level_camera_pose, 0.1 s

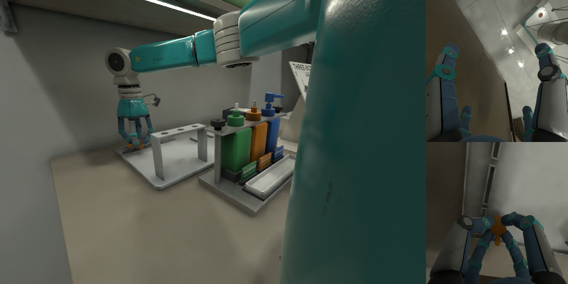R -226 179 490, 1 100 0, 22 0 -97, 17, tips 0 -14 122, 17 0 123, 0 17 123, -14 0 123. L -445 -56 -292, 0 100 0, 51 0 86, 126, tips 0 73 123, 73 0 123, 0 -73 123, -73 0 123. Base. Head -60 20. Camera 222, 0 35 94, 100 0 0
R443545372501600500522500403017t500500500i500500500m500500500r500500500 L389486177500600500551500586126t500500500i500500500m500500500r500500500 B500500500 E500500

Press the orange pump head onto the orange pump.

R448542372491600502529504404003t500511494i481500490m500482490r519500489
